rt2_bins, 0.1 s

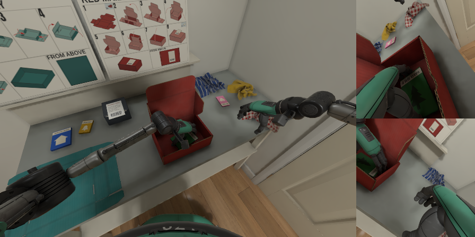R 459 -286 934, 4 3 -100, 86 50 5, 70, tips 16 4 124, 21 89 125, 4 89 125, -12 90 122, -28 92 108. L 455 -23 816, 2 7 -100, -64 77 4, 96, tips 4 3 124, 21 -120 116, 4 -121 118, -13 -120 114, -28 -115 95. Base. Head 0 45. Camera 108 0 1363, 66 0 -75, 0 -100 0

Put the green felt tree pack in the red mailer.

0 128 128 128 128 128 128 68 128 128 128 128 128 128 128 128 128 128 128 128 128 128 128 128 127 129 128 128 128 0 128 130 128 128 128 128 128 128 128 128 127 127 128 127 127 128 128 128 128 128
